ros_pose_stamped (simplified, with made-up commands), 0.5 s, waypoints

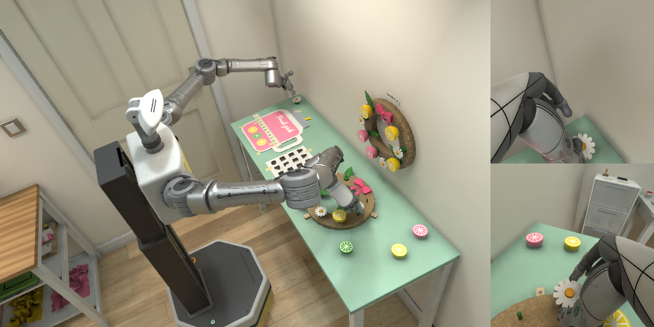R 662 -347 85, 42 -3 -91, -5 -100 1, 27, tips 14 20 134, 16 79 135, 7 48 68, -11 47 60. L 815 481 90, 46 -11 -88, -24 -97 0, 21, tips 15 -24 122, 17 -77 123, 7 -47 80, -11 -43 71. Base. Camera 155 -1113 1301, 13 71 -70, 90 -37 -21
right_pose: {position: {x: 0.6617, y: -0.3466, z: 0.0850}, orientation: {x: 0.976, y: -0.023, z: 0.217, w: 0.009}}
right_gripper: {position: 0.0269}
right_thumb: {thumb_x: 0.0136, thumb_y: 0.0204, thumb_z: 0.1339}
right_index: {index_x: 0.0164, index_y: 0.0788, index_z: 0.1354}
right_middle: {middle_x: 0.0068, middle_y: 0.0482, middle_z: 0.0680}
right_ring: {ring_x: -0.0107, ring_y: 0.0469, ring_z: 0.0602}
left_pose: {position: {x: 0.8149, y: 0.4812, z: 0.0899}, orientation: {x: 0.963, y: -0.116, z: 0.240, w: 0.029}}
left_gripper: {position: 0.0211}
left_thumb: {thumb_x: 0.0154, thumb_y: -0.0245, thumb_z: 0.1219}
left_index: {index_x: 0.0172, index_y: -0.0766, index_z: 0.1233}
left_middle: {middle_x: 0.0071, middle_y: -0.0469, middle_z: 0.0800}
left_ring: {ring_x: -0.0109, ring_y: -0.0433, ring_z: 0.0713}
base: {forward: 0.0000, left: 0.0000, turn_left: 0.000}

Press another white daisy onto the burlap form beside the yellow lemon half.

right_pose: {position: {x: 0.6621, y: -0.3484, z: 0.0841}, orientation: {x: 0.976, y: -0.023, z: 0.217, w: 0.008}}
right_gripper: {position: 0.0115}
right_thumb: {thumb_x: 0.0145, thumb_y: 0.0395, thumb_z: 0.1300}
right_index: {index_x: 0.0184, index_y: 0.0603, index_z: 0.1312}
right_middle: {middle_x: 0.0068, middle_y: 0.0477, middle_z: 0.0684}
right_ring: {ring_x: -0.0107, ring_y: 0.0463, ring_z: 0.0605}
left_pose: {position: {x: 0.8151, y: 0.4811, z: 0.0899}, orientation: {x: 0.963, y: -0.116, z: 0.240, w: 0.029}}
left_thumb: {thumb_x: 0.0154, thumb_y: -0.0250, thumb_z: 0.1219}
left_index: {index_x: 0.0170, index_y: -0.0767, index_z: 0.1232}
left_middle: {middle_x: 0.0071, middle_y: -0.0470, middle_z: 0.0801}
left_ring: {ring_x: -0.0109, ring_y: -0.0432, ring_z: 0.0714}
base: {forward: 0.0001, left: 0.0002, turn_left: 0.000}
